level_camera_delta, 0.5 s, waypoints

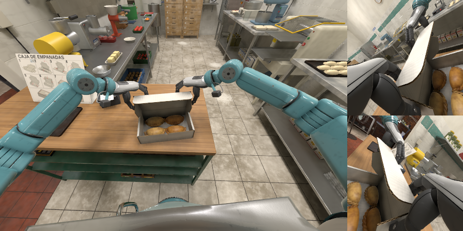R 53 364 420, -25 97 5, -83 -24 51, 65, tips 13 5 124, 21 85 125, 4 84 125. L -153 364 394, 23 97 11, -67 24 -71, 62, tips 13 -7 124, 21 -84 126, 4 -85 125. Base. Camera 557, 0 76 65, 100 0 0

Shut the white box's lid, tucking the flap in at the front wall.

R503516480507490515483t502513500i500493500m500497500 L502516479511511486480t502490500i500506500m500503500
